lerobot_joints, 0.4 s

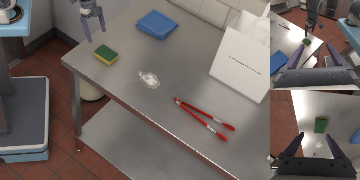R joints -6 23 135 -52 18 100, 636 -207 143, 22 -22 -95, 71 71 0, 80. L joints 14 21 123 58 77 40, 602 60 304, -7 -87 -48, -100 4 7, 80. Torso joints 841. Camera 554 -1338 1195, 15 61 -78, 99 -13 9
{"right_j1.pos": -5.8, "right_j2.pos": 22.8, "right_j3.pos": 134.7, "right_j4.pos": -52.4, "right_j5.pos": 17.7, "right_j6.pos": 100.5, "right_grip.pos": 100, "left_j1.pos": 14.4, "left_j2.pos": 20.6, "left_j3.pos": 123.1, "left_j4.pos": 58.1, "left_j5.pos": 77.2, "left_j6.pos": 39.5, "left_grip.pos": 100, "t1.pos": 840.9}

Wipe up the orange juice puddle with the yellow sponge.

{"done": true}
